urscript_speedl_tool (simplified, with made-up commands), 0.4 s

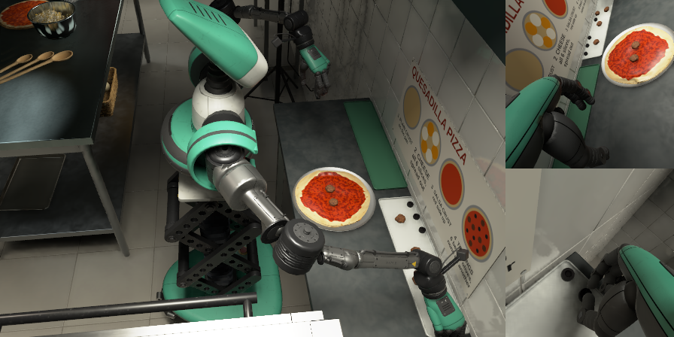R 494 1142 504, 17 98 9, 41 1 -91, 1, tips 17 33 105, 19 55 106, 6 43 73, -10 40 65, -21 39 59. L 190 927 1227, 1 100 1, -66 0 76, 62, tips 15 -8 124, 24 -85 125, 6 -86 125, -9 -40 66, -21 -39 59. Base. Camera 1162, 0 73 68, 100 1 0

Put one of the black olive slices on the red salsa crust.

right: speedl(in_tool([-0.005, -0.001, 0.013, 0.00, 0.00, 0.00]), a=5)
right: rq_move(251)
right: set_thumb([0.000, 0.002, -0.001])
right: set_index([0.001, 0.001, -0.002])
right: set_middle([0.000, -0.003, 0.001])
right: set_ring([0.000, 0.000, 0.000])
right: set_little([0.000, 0.000, 0.000])
left: speedl(in_tool([0.000, 0.000, 0.000, 0.00, 0.00, 0.00]), a=5)
left: rq_move(91)
left: set_thumb([0.000, 0.000, 0.000])
left: set_index([0.000, 0.000, 0.000])
left: set_middle([0.000, 0.000, 0.000])
left: set_ring([0.000, 0.000, 0.000])
left: set_little([0.000, 0.000, 0.000])
set_base([0.000, 0.000, 0.000])
